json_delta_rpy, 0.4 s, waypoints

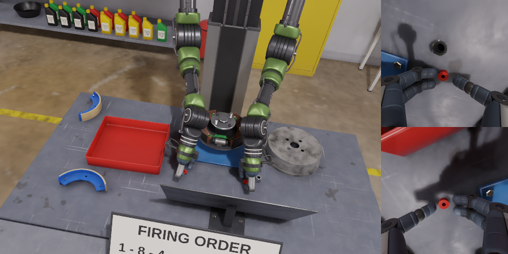R 601 -112 856, -4 1 -100, -97 26 4, 27, tips 0 -23 129, 12 22 131, -12 22 131. L 607 119 856, -4 -1 -100, 97 23 -4, 27, tips 0 22 129, 12 -21 130, -12 -22 130. Base. Camera 1407 -44 1821, -74 -6 -67, -14 99 7

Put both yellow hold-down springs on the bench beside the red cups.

{"right": {"position": {"x": -26.1, "y": 6.0, "z": 97.0}, "grip": 0.17, "thumb": {"thumb_x": 0.0, "thumb_y": 3.0, "thumb_z": -0.5}, "index": {"index_x": 0.0, "index_y": -2.5, "index_z": -0.5}, "middle": {"middle_x": 0.0, "middle_y": -3.5, "middle_z": -1.0}}, "left": {"position": {"x": -26.2, "y": -5.4, "z": 97.5}, "rotation": {"roll": 0.0, "pitch": 0.0, "yaw": -0.5}, "grip": 0.18, "thumb": {"thumb_x": 0.0, "thumb_y": -3.0, "thumb_z": -0.5}, "index": {"index_x": 0.0, "index_y": 2.0, "index_z": 0.0}, "middle": {"middle_x": 0.0, "middle_y": 2.5, "middle_z": 0.0}}, "base": {"forward": -0.2, "left": 0.2, "turn_left": 0.0}}
